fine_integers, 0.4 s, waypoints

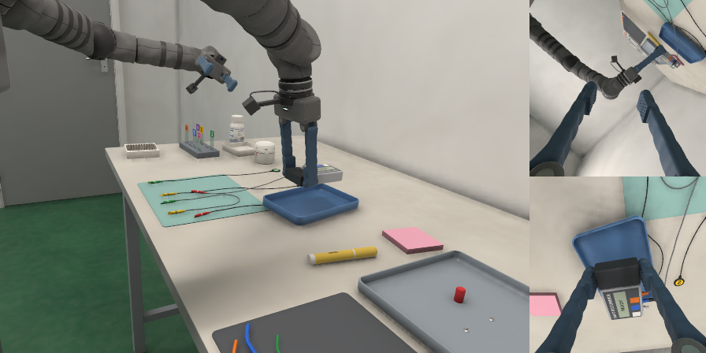R 634 106 85, 14 7 -99, -33 94 2, 58. L 495 440 250, 8 -99 -12, 83 14 -54, 60. Camera 411 -622 320, 19 93 -31, 98 -19 5
63401,10640,8519,-4950,29482,648,5849,49523,44022,25005,8612,17505,-14791,6044

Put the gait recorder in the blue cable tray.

63869,10779,8340,-5068,29275,431,4893,49515,43961,25020,8624,17500,-14785,6043
